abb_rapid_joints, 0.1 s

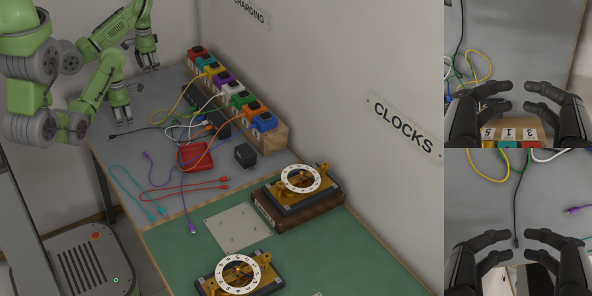R joints -45 -25 63 65 133 129 -84, 341 61 871, 1 0 -100, -14 -99 0, 17, tips 18 -17 130, 18 17 130, -18 17 130, -18 -16 130. L joints 3 0 45 71 112 157 18, 514 225 939, 0 0 -100, 0 100 0, 15, tips 18 16 131, 18 -16 131, -18 -16 130, -18 16 130. Torso joints 766. Base. Camera -6 -1280 1966, 36 64 -68, 87 -49 -1
T_ROB_R: MoveAbsJ [-45.2,-25.2,62.9,65.5,133.0,129.2,-83.5], vmax, fine, tool0;
T_ROB_R: g_MoveTo 17.1;
T_ROB_R: Set_thumb [18.0,-16.5,130.5];
T_ROB_R: Set_index [18.4,16.6,130.2];
T_ROB_R: Set_middle [-18.4,16.5,130.1];
T_ROB_R: Set_ring [-18.4,-16.0,130.2];
T_ROB_L: MoveAbsJ [3.5,-0.1,44.9,71.2,111.9,157.0,18.5], vmax, fine, tool0;
T_ROB_L: g_MoveTo 15.4;
T_ROB_L: Set_thumb [18.3,15.8,130.7];
T_ROB_L: Set_index [18.4,-15.6,130.6];
T_ROB_L: Set_middle [-18.4,-16.3,130.3];
T_ROB_L: Set_ring [-18.4,16.4,130.4];
Set_torso [766.0];
Set_base [0.0,0.0,0.0];

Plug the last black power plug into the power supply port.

T_ROB_R: MoveAbsJ [-47.3,-24.0,59.3,64.8,136.3,124.3,-85.4], vmax, fine, tool0;
T_ROB_R: g_MoveTo 17.0;
T_ROB_R: Set_index [18.4,16.7,130.3];
T_ROB_R: Set_middle [-18.4,16.8,130.1];
T_ROB_R: Set_ring [-18.4,-16.3,130.2];
T_ROB_L: MoveAbsJ [3.5,0.0,44.9,71.1,112.0,157.0,18.5], vmax, fine, tool0;
T_ROB_L: Set_thumb [18.3,15.4,130.8];
T_ROB_L: Set_index [18.4,-15.5,130.5];
T_ROB_L: Set_middle [-18.4,-16.7,130.3];
T_ROB_L: Set_ring [-18.4,16.7,130.6];
Set_base [0.1,0.0,0.0];
